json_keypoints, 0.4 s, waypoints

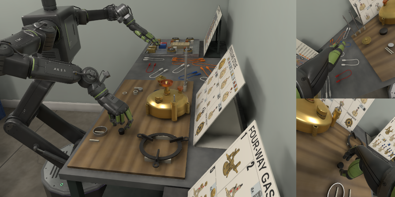R 361 -459 54, 0 0 -100, 93 -37 0, 38, tips 15 21 124, 23 74 125, 6 73 125, -10 40 66, -21 39 60. L 439 138 185, -5 1 -100, -98 19 5, 29, tips 55 -104 74, 27 -143 97, 5 -153 102, -17 -145 97, -40 -123 85. Base. Camera 492 -1297 601, -2 89 -46, 100 -1 -5
{"right": {"points": [361.7, -458.6, 173.7, 334.6, -448.0, 53.8, 388.4, -469.2, 53.7], "thumb": [15.3, 20.6, 124.1], "index": [23.5, 73.6, 125.3], "middle": [6.4, 73.3, 124.8], "ring": [-10.1, 40.3, 66.3], "little": [-21.4, 39.1, 59.5]}, "left": {"points": [444.7, 137.1, 304.9, 415.0, 143.0, 186.2, 463.5, 133.3, 183.9], "thumb": [55.3, -103.8, 74.3], "index": [26.6, -143.2, 97.1], "middle": [4.7, -153.3, 101.6], "ring": [-17.3, -144.7, 97.4], "little": [-40.1, -122.6, 84.7]}, "base": [0.0, 0.0, 0.000]}

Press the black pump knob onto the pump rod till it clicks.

{"right": {"points": [362.5, -459.8, 147.2, 335.0, -449.1, 27.2, 390.2, -470.2, 27.2], "thumb": [15.4, 19.6, 124.3], "index": [23.5, 75.0, 125.6], "middle": [6.3, 73.8, 125.4], "ring": [-10.1, 40.3, 66.7], "little": [-21.4, 39.2, 59.8]}, "left": {"points": [445.1, 137.1, 304.7, 415.6, 142.8, 186.0, 463.7, 133.2, 183.7], "thumb": [55.0, -104.2, 74.4], "index": [26.2, -143.8, 97.1], "ring": [-17.3, -145.0, 96.8], "little": [-40.1, -122.6, 84.6]}, "base": [-0.1, 0.0, -0.001]}
